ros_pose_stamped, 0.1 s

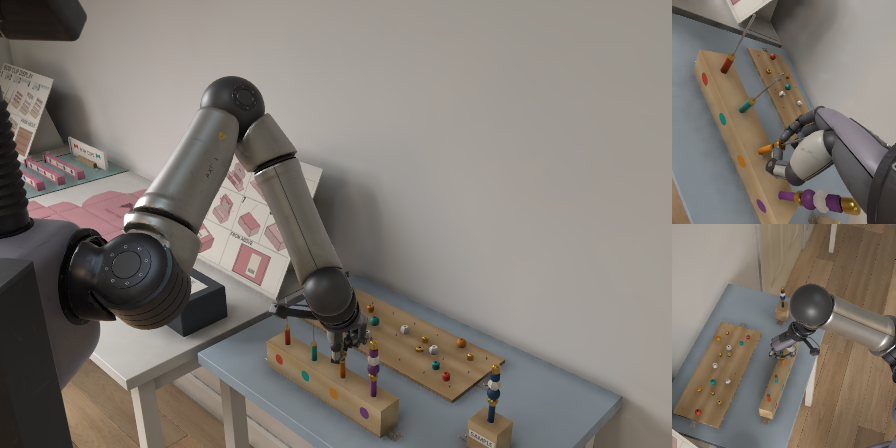R 318 -371 86, -2 2 -100, 97 -23 -2, 6, tips 15 25 91, 15 49 92, 5 37 59, -8 35 53. Base. Camera -625 -527 764, 90 16 -41, 17 -99 -1
pose: {position: {x: 0.3176, y: -0.3709, z: 0.0863}, orientation: {x: -0.783, y: -0.622, z: 0.002, w: 0.014}}
gripper: {position: 0.0056}
thumb: {thumb_x: 0.0145, thumb_y: 0.0246, thumb_z: 0.0909}
index: {index_x: 0.0152, index_y: 0.0491, index_z: 0.0918}
middle: {middle_x: 0.0053, middle_y: 0.0366, middle_z: 0.0593}
ring: {ring_x: -0.0082, ring_y: 0.0346, ring_z: 0.0526}
base: {forward: 0.0000, left: 0.0000, turn_left: 0.000}

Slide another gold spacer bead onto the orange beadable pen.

pose: {position: {x: 0.3172, y: -0.3708, z: 0.0811}, orientation: {x: -0.783, y: -0.622, z: 0.005, w: 0.012}}
gripper: {position: 0.0036}
thumb: {thumb_x: 0.0145, thumb_y: 0.0258, thumb_z: 0.0904}
index: {index_x: 0.0151, index_y: 0.0468, index_z: 0.0908}
ring: {ring_x: -0.0082, ring_y: 0.0347, ring_z: 0.0525}
